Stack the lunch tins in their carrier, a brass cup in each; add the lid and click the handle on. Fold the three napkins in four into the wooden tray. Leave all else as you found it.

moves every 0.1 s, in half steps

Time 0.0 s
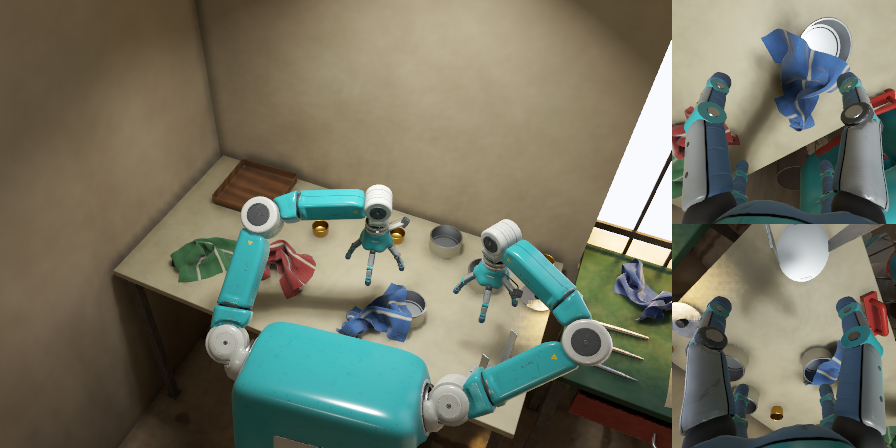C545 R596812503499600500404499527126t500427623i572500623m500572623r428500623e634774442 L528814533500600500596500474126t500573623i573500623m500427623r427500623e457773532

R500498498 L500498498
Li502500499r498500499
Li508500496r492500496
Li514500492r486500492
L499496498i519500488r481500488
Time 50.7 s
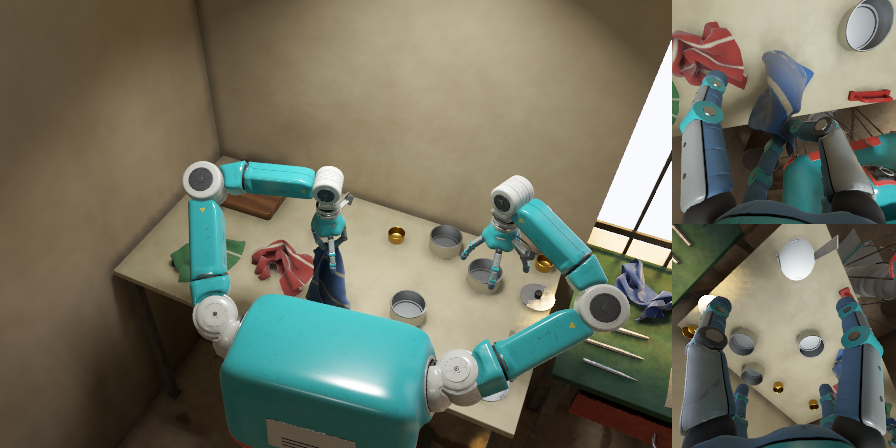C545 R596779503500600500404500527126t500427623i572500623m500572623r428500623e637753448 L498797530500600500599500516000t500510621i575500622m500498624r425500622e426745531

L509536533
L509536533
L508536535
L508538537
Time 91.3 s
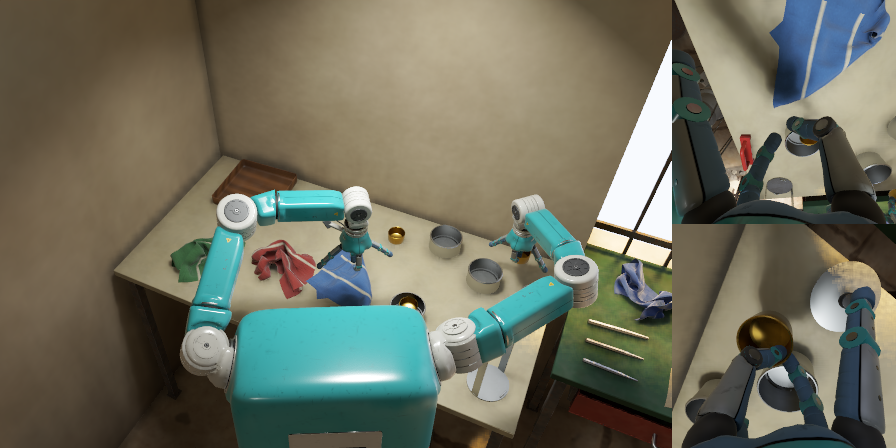C545 R631840561508599510440513421000t500494623i584500618m500505623r416500618e640775485 L515814532500600501477499597013t500513623i596500609m500487623r404500609e445757515

R436498483
R436498483
R436498483
R442498484
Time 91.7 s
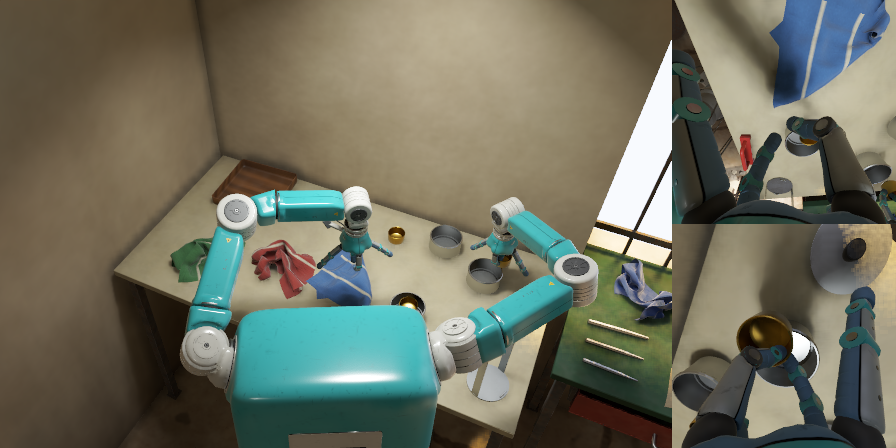C545 R618840558508599510440513421000t500494623i584500618m500505623r416500618e639775485 L515814532500600501477499597013t500513623i596500609m500487623r404500609e445757515

R452498487t500516489m500478484
R463498489
R475498492
R487498495
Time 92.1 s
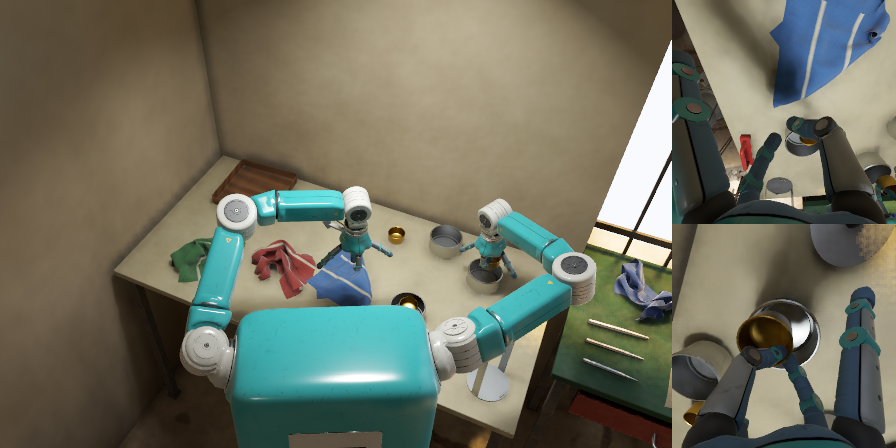C545 R610840556508599510440512421000t500495623i584500618m500505623r416500618e639775486 L515814532500600501477499597013t500513623i596500609m500487623r404500609e445757515

R497498497502500500500e498490500
Re498490500
hold
hold
hold
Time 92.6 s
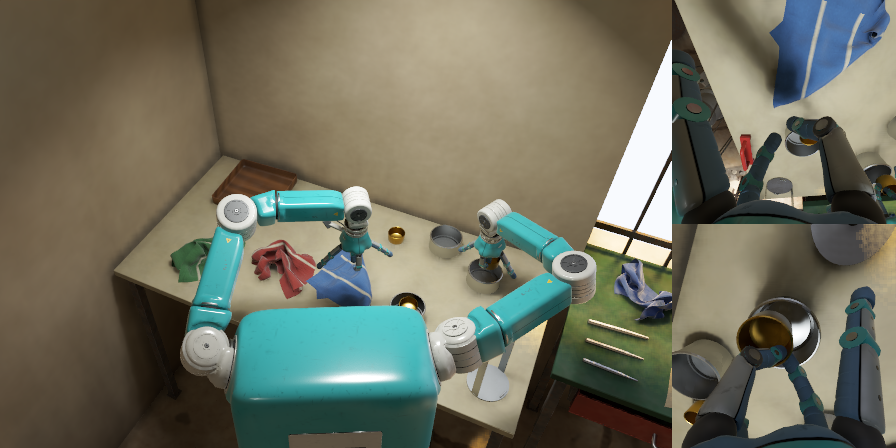C545 R610840556508599510440513421000t500495623i584500618m500505623r416500618e638774486 L515814532500600501477499597013t500513623i596500609m500487623r404500609e445757515

hold
R500502498
R499510498500502500500
R498518500
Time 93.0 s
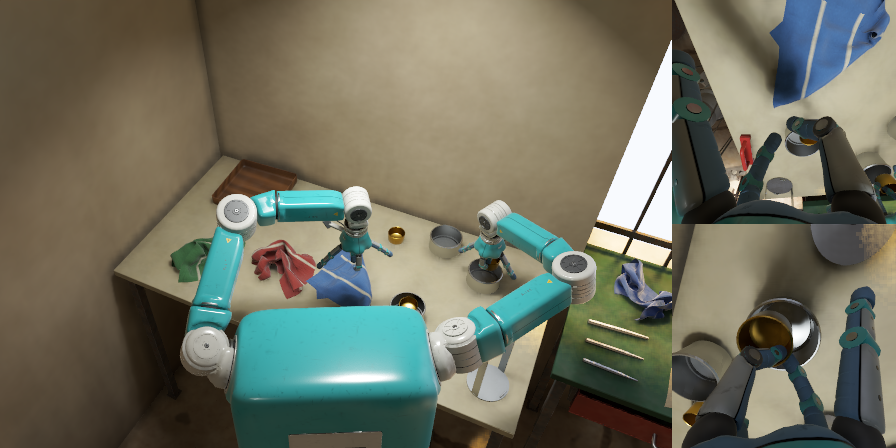C545 R610842556508599510440513421000t500495623i584500618m500505623r416500618e638774486 L515814532500600501477499597013t500513623i596500609m500487623r404500609e445757515

R498524500
R500528500
R500528498
R500528498500500502500
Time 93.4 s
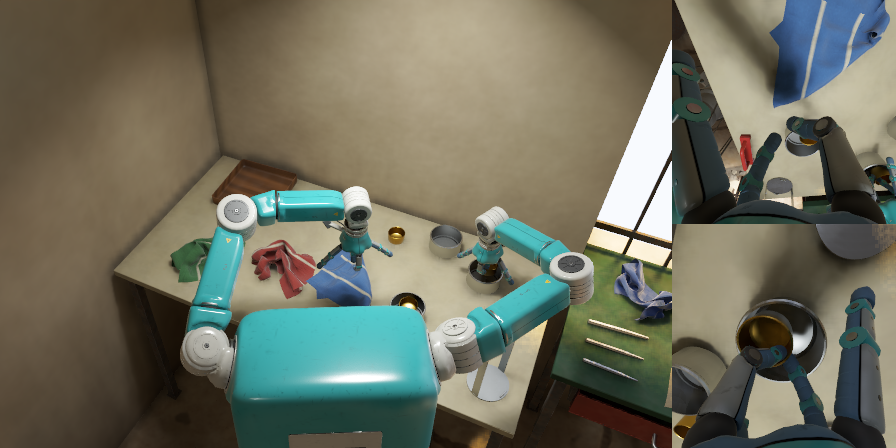C545 R610848556508599510439513421000t500495623i584500618m500505623r416500618e638777488 L515814532500600501477499597013t500513623i596500609m500487623r404500609e445757515

R500526498
R500518500500500500500
R500510500
R500504498
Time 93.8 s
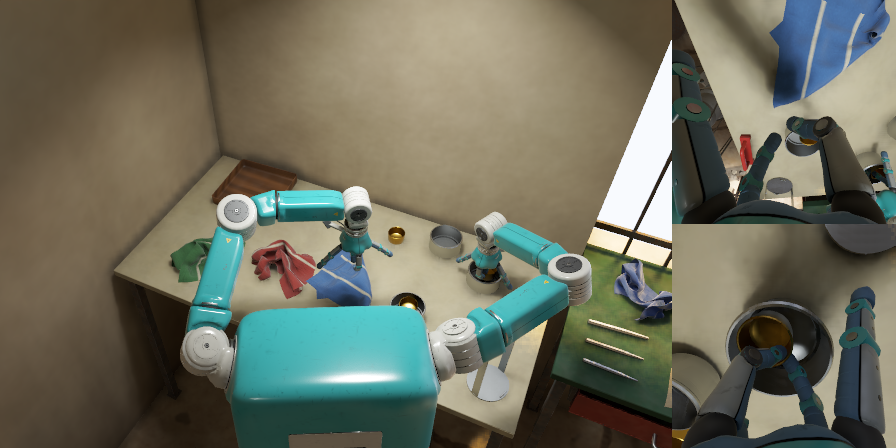C545 R610853556507599510439512421000t500495623i584500618m500505623r416500618e638779489 L515814532500600501477499597013t500513623i596500609m500487623r404500609e445757515

hold
hold
hold
hold
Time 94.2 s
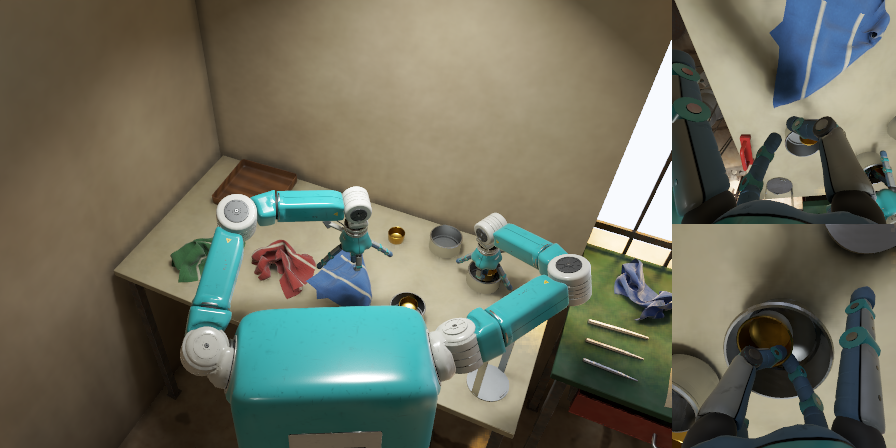C545 R610853556507599510439512421000t500495623i584500618m500505623r416500618e638779489 L515814532500600501477499597013t500513623i596500609m500487623r404500609e445757515

R500498498
R500502498
R499504498
R498504500
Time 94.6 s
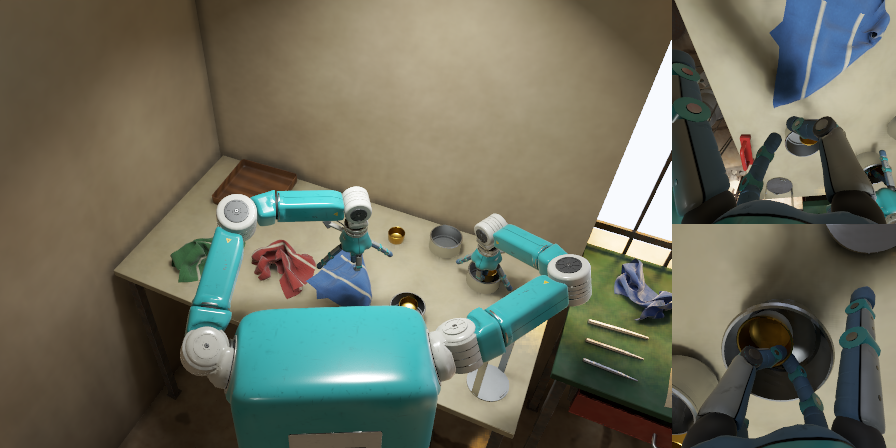C545 R610854556507599510439512421000t500495623i584500618m500505623r416500618e638779489 L515814532500600501477499597013t500513623i596500609m500487623r404500609e445757515

R500504500
R500504498
R500504498
R499504498
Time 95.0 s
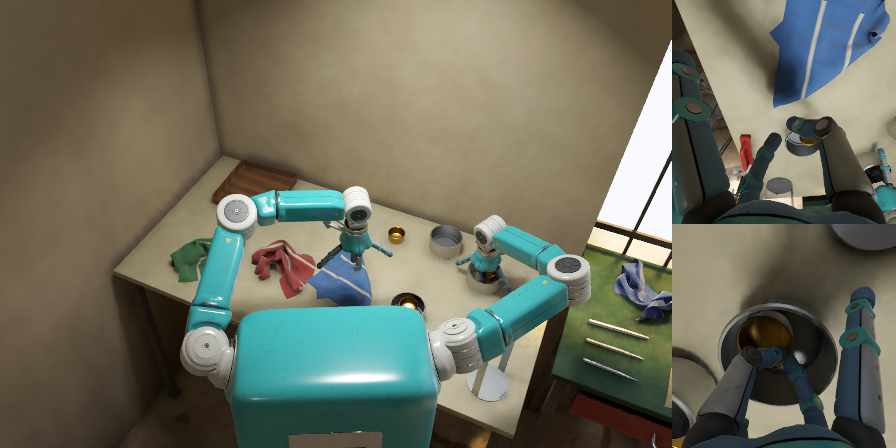C545 R610856556507599510439512421000t500495623i584500618m500505623r416500618e638780489 L515814532500600501477499597013t500513623i596500609m500487623r404500609e445757515

R499506498
R500496498
hold
hold
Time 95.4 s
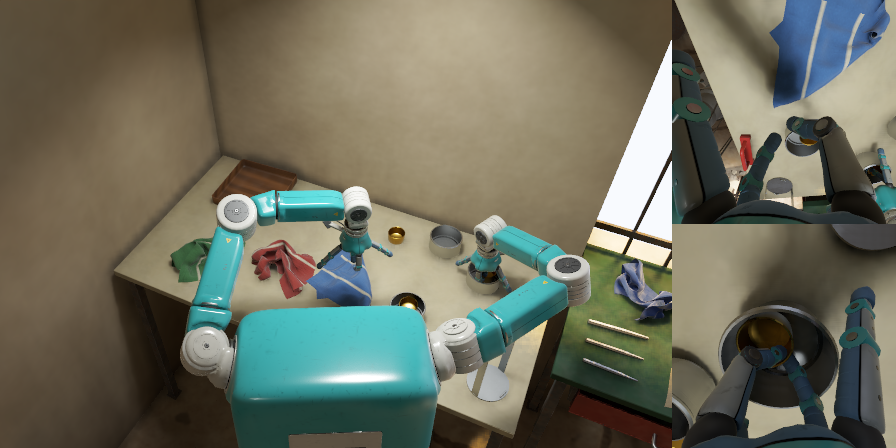C545 R610856556507599509439512421000t500495622i584500618m500505623r416500618e638780489 L515814532500600501477499597013t500513623i596500609m500487623r404500609e445757515

hold
hold
hold
Rt500513492m500483489
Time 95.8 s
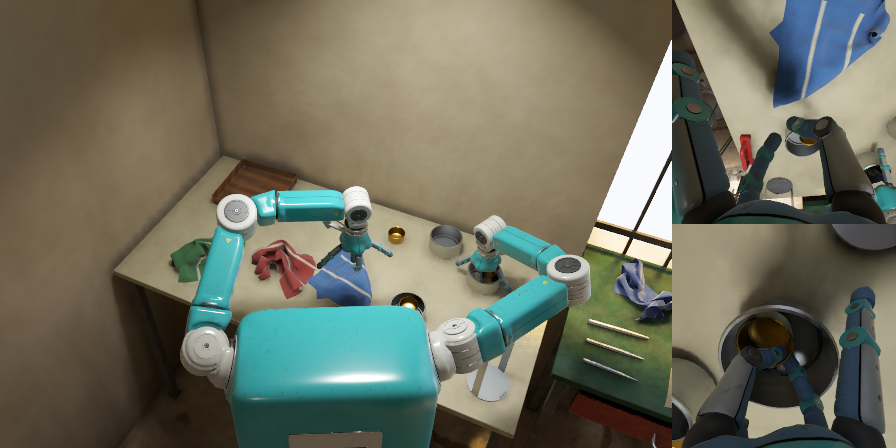C545 R610856556507599510439512421000t500495622i584500618m500505623r416500618e638780489 L515814532500600501477499597013t500513623i596500609m500487623r404500609e445757515

Rt500504498m500494497
Rt500499500m500501500
Rt500498500m500502500
Rt500497499m500503499
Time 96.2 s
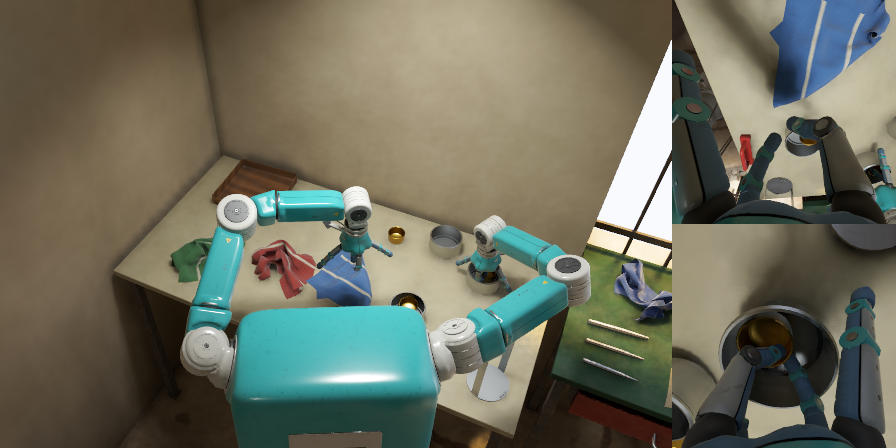C545 R610856556507599510439512421001t500493623i584500618m500507624r416500618e638780489 L515814532500600501477499597013t500513623i596500609m500487623r404500609e445757515

Rt500496499m500504499
Rt500495500i506500496m500506499r494500496
Rt500496501i508500494m500507500r492500494
Ri506500496r494500496
